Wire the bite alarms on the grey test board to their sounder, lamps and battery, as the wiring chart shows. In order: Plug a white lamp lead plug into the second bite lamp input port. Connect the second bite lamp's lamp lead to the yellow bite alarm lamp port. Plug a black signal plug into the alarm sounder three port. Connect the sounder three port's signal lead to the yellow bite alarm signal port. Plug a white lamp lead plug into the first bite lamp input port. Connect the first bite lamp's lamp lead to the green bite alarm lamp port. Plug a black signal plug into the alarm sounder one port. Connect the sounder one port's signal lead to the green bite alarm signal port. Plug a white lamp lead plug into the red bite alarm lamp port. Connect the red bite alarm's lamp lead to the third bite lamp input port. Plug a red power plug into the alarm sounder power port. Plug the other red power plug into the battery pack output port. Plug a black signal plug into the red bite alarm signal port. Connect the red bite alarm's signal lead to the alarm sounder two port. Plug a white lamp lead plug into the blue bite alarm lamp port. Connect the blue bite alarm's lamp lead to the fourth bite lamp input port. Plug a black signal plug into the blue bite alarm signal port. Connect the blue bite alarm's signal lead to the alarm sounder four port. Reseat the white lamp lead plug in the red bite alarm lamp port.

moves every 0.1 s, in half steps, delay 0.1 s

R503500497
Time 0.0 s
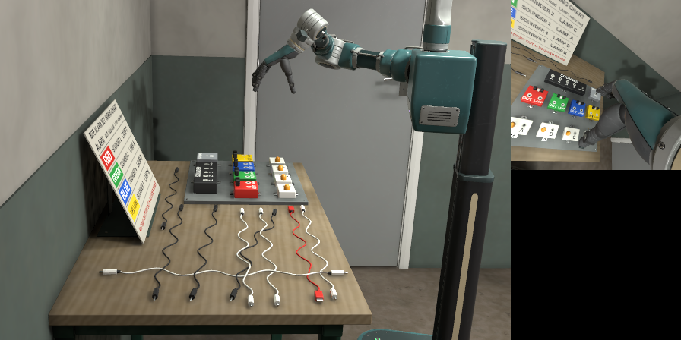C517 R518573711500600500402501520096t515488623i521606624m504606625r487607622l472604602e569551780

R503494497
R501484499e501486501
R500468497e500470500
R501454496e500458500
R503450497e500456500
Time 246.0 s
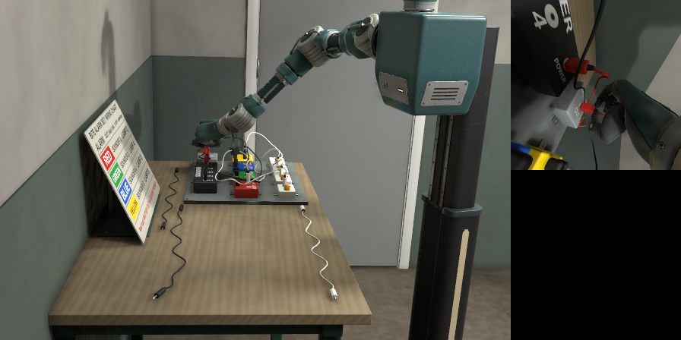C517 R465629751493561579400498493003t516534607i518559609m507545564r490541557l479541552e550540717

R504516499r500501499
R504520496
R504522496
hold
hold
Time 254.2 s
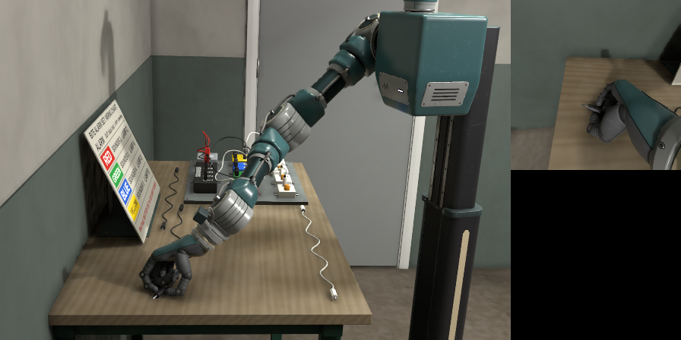C517 R457651525483588457407500537005t518532606i518562608m506543574r490540566l478539559e522580607

Ri501495500
Ri500495500
Rt500497500i500499500
Rt500500499i500499499m500500499r500500499l501500499
Rt500503498i501497498m500500497r500500497l501500497
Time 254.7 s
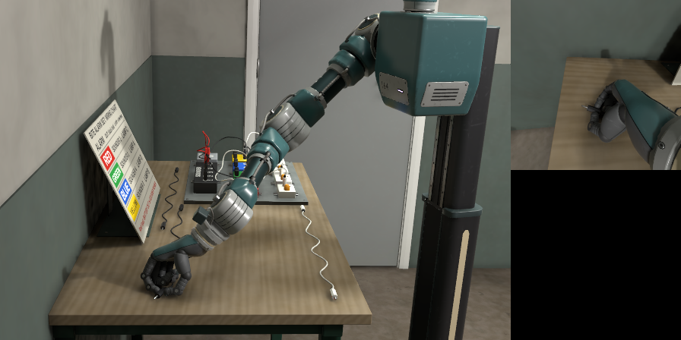C517 R457651525482588457407500537002t518533606i519557608m506543574r490540566l478539559e522580607

Rt500505498i501496498
Rm500500497r500500497
Rt500505499i500495499m500500497r500500497l500500498
Rt500502500i500497500m500500497l500500498
Rm500500497r500500497l500500498
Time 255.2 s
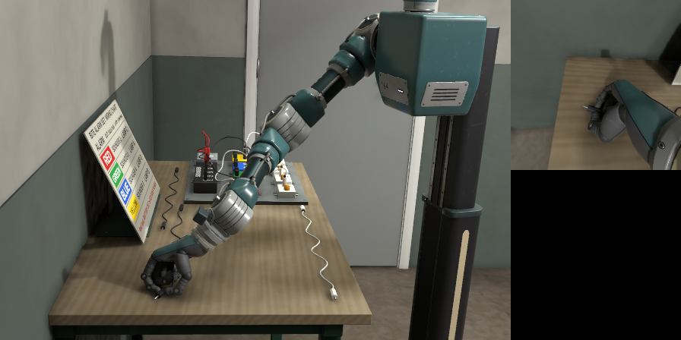C517 R457651525483588457407500537000t518535606i519557607m507543570r490540561l479540556e522580607

R503498500t500503499i500497499m500500497r500501498l500501498
R503486500t500504498i500496498m500500497r500501498l500501498e490490504
R503470500501498499500i500497498m500500497r500501498l500501498e479480510
R501452501504496499500t500502499i500498499m500501498r499501499e473476515
R501440501504496499500m500501500l500500501e472478520
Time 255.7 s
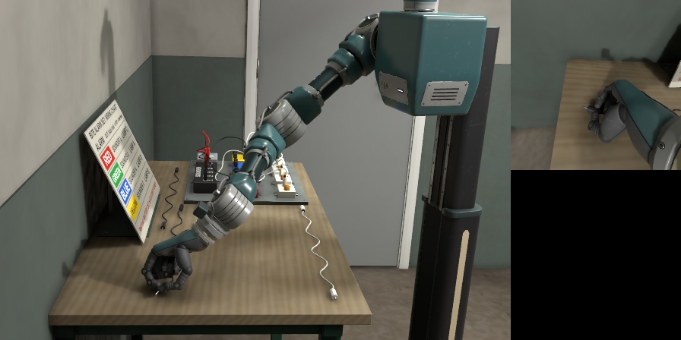C517 R457647525483589457407500536001t518535606i518557608m507544565r490541558l478541552e520578609

R506426503504492499500m500500501r500501501e467476530
R511416506504488499500i501497498e465472538
R517412511504484499500t501503499e466470545
R524412516504480499500t501504498i501496497m500501499r500500498l500501499e467470549
R531412520503476500500t501505498m500501498r499501498l500501498e469468554
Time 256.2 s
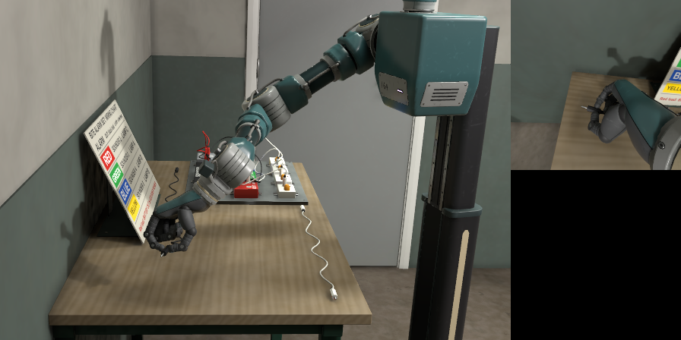C517 R461623527490591459403500524001t518534606i519557607m507544565r490542559l478541553e509569621

R535412521503474500500i500495498r499501498e472468554
R537412523503474500500i501495498e473464552
R540412523503474500500t500506498i501494498m500500499r500500499e476460549
R542410526503474500500i501494497l500500499e477456548
R545410526504472499500t500507497
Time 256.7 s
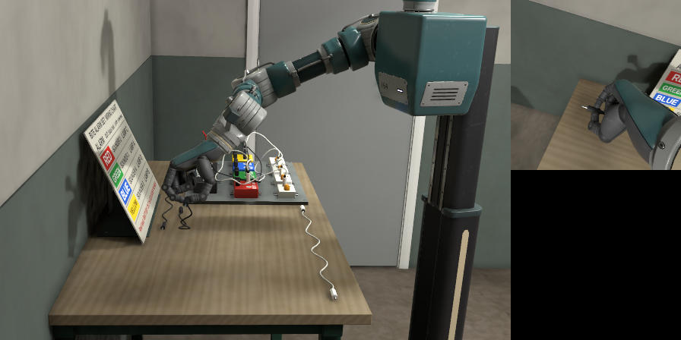C517 R470602533498592460400499503001t518535606i519556608m507545563r490543557l478542552e503562633

R547408527504474499500
R548404526504476499500
R548406526506478500500e486448525
R547406524507482501500e486442520
R548404523510486501500
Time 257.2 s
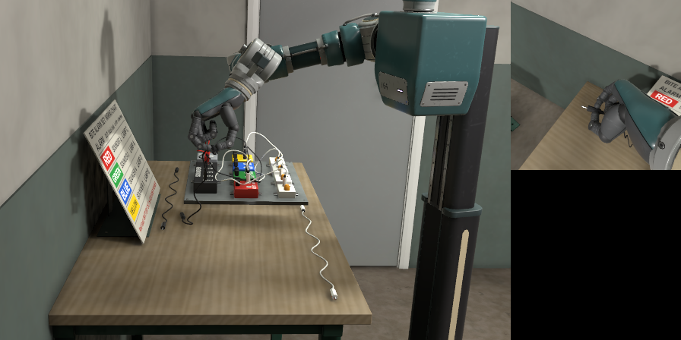C517 R483577541506593464402499481001t517535606i519556608m507545563r490543556l478542551e499549644

R554404520510488501500
R555404519510488501500
R555406519511488503500
R554406520514490503500e494426483
R554408523516490504500
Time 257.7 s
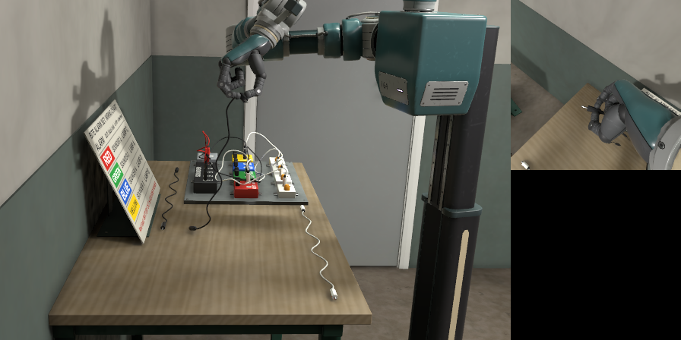C517 R496551548508596474405499470000t517535606i519556608m507545563r490543556l478542551e496534644

R552412533521488507500e504396501
R545424548525488509500e514378523
R518460569525488509500e517418554
R491502588524488510500
R473526595520490509500
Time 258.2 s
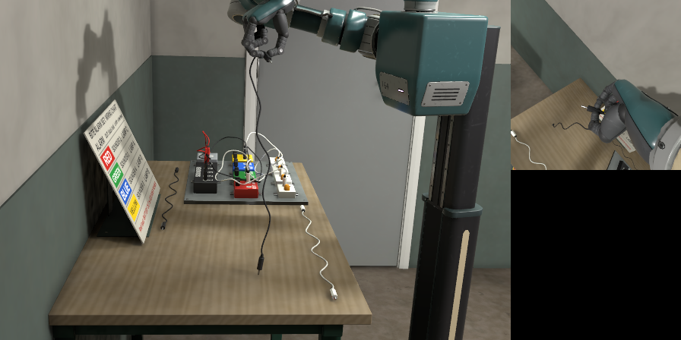C517 R505535565501600497409499459000t517535606i519556608m507545563r490543556l478542551e499509652

R469534593518492507500t501504498i501496498
R470538589516494507500t501503499i500497499m500500501r500500501l501500501
R473540586514494506500m500500502r500500502l501499502
R471542588513494507500m500499503r500499502
R470544586514496509500l501499502
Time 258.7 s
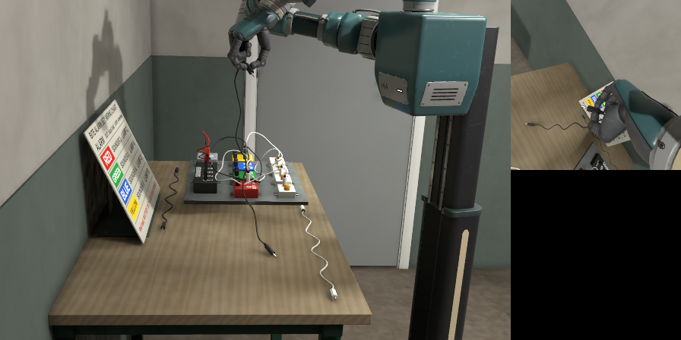C517 R496545589495599509412500453001t518535606i518556608m507545564r490542558l478541552e503515672

R470546586514496509500e551526588
R471546585513496507500
R471548585513496507500
R471550585514496509500i501496498m500500501r500500501
R471552585514496509500t501504498
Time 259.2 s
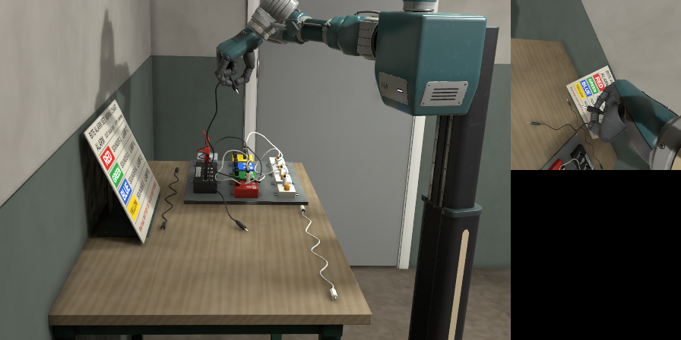C517 R487558614488597521414500450001t518535607i518556608m507544566r490542559l479540554e517524695

R473554583514494509500t501505498i501495497m500501499r500501499l500501499
R476558581517494511500m500501498r500501498
R477560579518494513500t501506497i501494496m500501497l500501498
R481564575521494516500r500501498
R488570573523494517500
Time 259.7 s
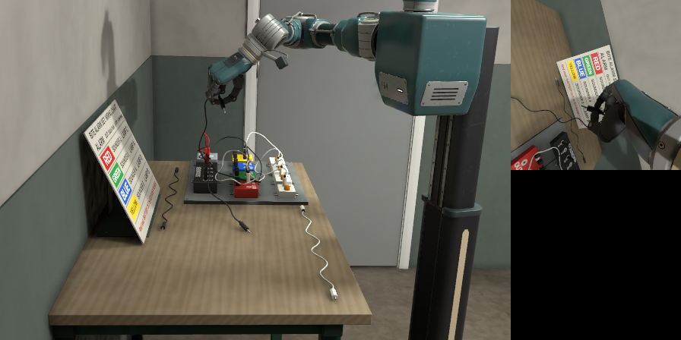C517 R479574638477591535416500445001t518535606i519556608m507545564r490543557l478541552e536529711

R498576572527492518500t500507497m500500499l500500499
R507580569530492521500t500506497
R518584564530492524500
R529586558530492524500
R538586552528494523500t501505498i501495498
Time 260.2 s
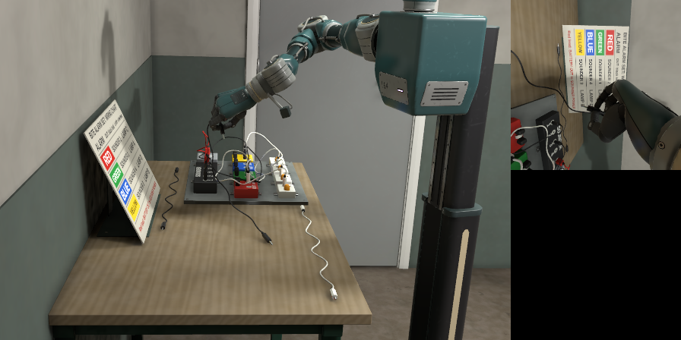C517 R481598660456570557421501439000t518535606i519556608m507545563r490543556l478541551e551532718

R541588547525494523500t500503499i500497499
R547590538521494518500i501496498m500500501r500499501l501500501
R549588533515496516500t500504498
R548574523510498510500t501505498i501495497r499500500
R547556516508498506500t501506497i501494497r500501499
